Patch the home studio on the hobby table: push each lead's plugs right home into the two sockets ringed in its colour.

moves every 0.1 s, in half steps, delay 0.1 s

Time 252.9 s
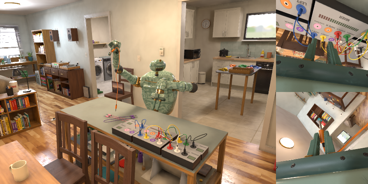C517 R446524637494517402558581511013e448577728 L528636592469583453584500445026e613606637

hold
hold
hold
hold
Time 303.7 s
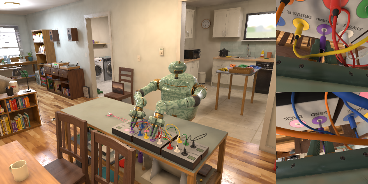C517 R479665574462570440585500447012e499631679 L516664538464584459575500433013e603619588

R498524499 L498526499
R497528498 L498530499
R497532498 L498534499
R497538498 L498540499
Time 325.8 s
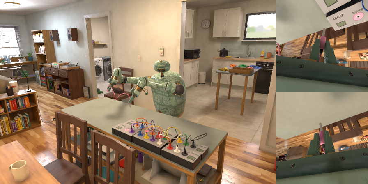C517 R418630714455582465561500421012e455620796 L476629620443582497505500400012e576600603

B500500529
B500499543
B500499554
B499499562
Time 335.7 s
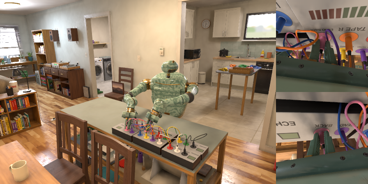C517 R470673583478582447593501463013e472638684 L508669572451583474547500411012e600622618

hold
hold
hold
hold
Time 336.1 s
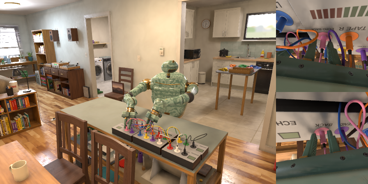C517 R470672584479582447593499463027e472637684 L507668573451583474547500411026e600622618

hold
R502498504 L503498502
R506484513 L513484506
R510466525e477484514 L523466512
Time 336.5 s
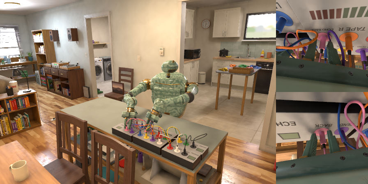C517 R470672584479582447593499463027e472638684 L508668573451583474547500412026e600622618

R514446540 L538446522
R520434554 L549436527
R525430561502500501500 L557430530e567450489
R526430562502500501540 L558430532501500498540e567448496
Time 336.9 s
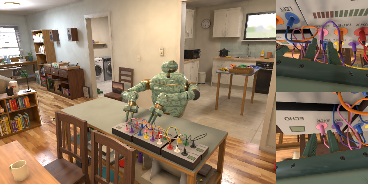C517 R474660593479582447593499462027e466634689 L517656577451583474547500412026e611615615

R525432564502500501540 L560432532501500498540
R525434564500500500540 L559436534503500499540
R527434565501500498540 L562436533503500499540
R526436567503500499540 L562436533501500498540
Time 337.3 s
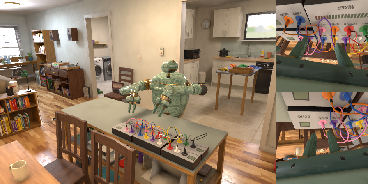C517 R479646607479582447593500462027e459627696 L530642584451583474547500412082e625605614

R526436567502500501540 L562436533501500498513
R525442564502500501540 L558440532
R521456549503500499539 L546454525
R514470533 L531470518
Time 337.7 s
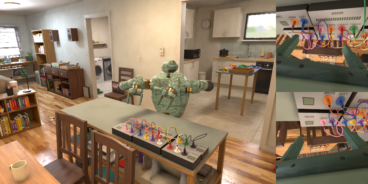C517 R485633620478582447593500462110e455617701 L542629591451583474547499412110e638598616

R506484516 L516486508
hold
hold
hold
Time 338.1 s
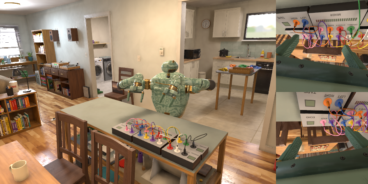C517 R486630623479582448593500462110e455613703 L545626592451583474547500412110e642596617

hold
R501498503
hold
hold
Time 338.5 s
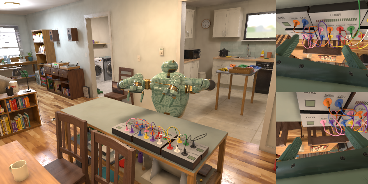C517 R486630623479582448593500462110e455613703 L545626592451583474547500412110e642596617

hold
hold
hold
hold
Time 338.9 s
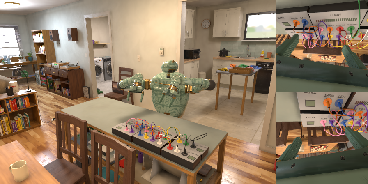C517 R486630623479582448593500462110e455613703 L545626592451583474547500412110e642596617

done
